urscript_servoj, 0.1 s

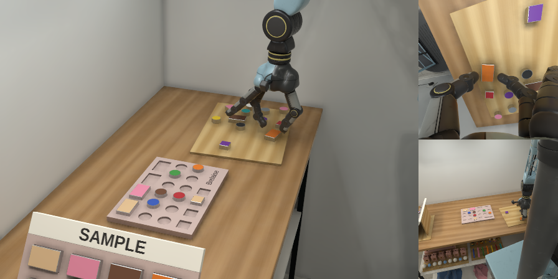R joints 28 35 2 128 -3 18 2, 509 -224 57, 0 0 -100, 90 -44 0, 39, tips 0 -32 176, 30 122 159, 0 30 179, -30 124 157. Torso joints 533. Camera 584 1146 694, 7 -89 -46, -100 -9 3
servoj([0.4925, 0.6054, 0.0316, 2.2255, -0.0477, 0.3107, 0.0376])
rq_move(190)
set_thumb([0.000, -0.032, 0.176])
set_index([0.030, 0.122, 0.159])
set_middle([0.000, 0.030, 0.179])
set_ring([-0.030, 0.124, 0.157])
set_torso([0.533])

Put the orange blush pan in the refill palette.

servoj([0.5013, 0.6043, 0.0369, 2.2269, -0.0650, 0.3109, 0.0485])
rq_move(189)
set_index([0.030, 0.126, 0.155])
